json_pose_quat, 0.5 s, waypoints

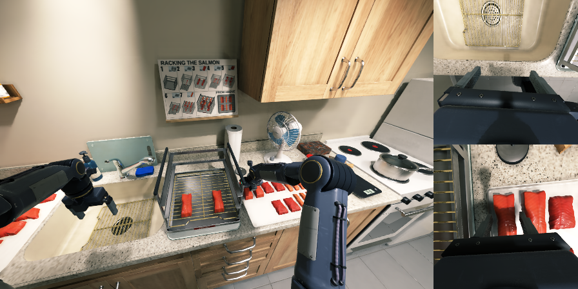R 616 -266 223, 41 3 -91, 6 -100 0, 59. L 458 400 358, 1 0 -100, 0 -100 0, 110. Base. Head -8 32. Camera 62 -12 887, 84 -12 -53, -14 -99 0
{"right": {"position": [0.616, -0.266, 0.223], "rotation": [0.008, -0.978, -0.031, -0.208], "gripper": 0.059}, "left": {"position": [0.458, 0.400, 0.358], "rotation": [0.002, 1.000, 0.002, 0.003], "gripper": 0.110}, "base": [0.000, 0.000, 0.000], "head": [-0.139, 0.560]}

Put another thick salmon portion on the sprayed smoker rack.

{"right": {"position": [0.620, -0.265, 0.214], "rotation": [0.008, -0.977, -0.031, -0.209], "gripper": 0.053}}
